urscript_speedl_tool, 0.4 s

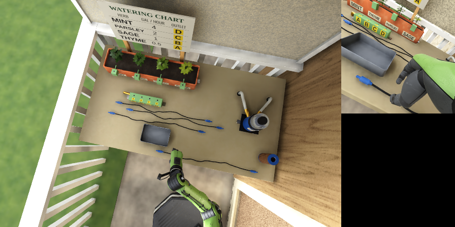R -1 1179 -61, -12 99 6, 21 -4 98, 15, tips 15 26 124, 15 68 125, 6 44 74, -10 40 66. Base. Camera 1234, -1 99 16, 100 1 0

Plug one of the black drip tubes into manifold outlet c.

speedl(in_tool([0.021, 0.017, 0.078, 0.08, 0.02, -0.03]), a=5)
rq_move(215)
set_thumb([0.000, 0.000, 0.000])
set_index([0.000, 0.000, 0.000])
set_middle([0.000, 0.000, 0.000])
set_ring([0.000, 0.000, 0.000])
set_base([0.000, 0.000, 0.000])
